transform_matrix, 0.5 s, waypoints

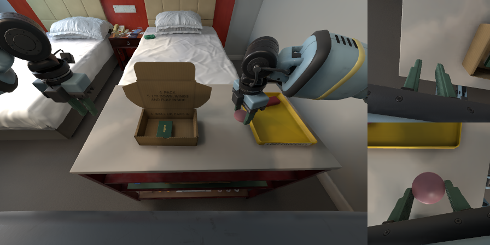R 510 -214 929, 4 -17 -98, -97 -23 0, 58. L 483 311 973, 0 -1 -100, -2 -100 1, 26. Base. Head 0 52. Camera 201 0 1270, 62 0 -78, 0 -100 0
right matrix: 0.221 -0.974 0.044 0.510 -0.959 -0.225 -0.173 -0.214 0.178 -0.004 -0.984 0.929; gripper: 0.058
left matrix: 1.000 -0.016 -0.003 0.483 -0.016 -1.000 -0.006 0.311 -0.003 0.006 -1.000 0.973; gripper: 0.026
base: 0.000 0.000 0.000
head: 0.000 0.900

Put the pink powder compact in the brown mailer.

right matrix: -0.028 -1.000 0.001 0.490 -0.985 0.027 -0.173 -0.043 0.173 -0.006 -0.985 0.934; gripper: 0.052
head: 0.002 0.899
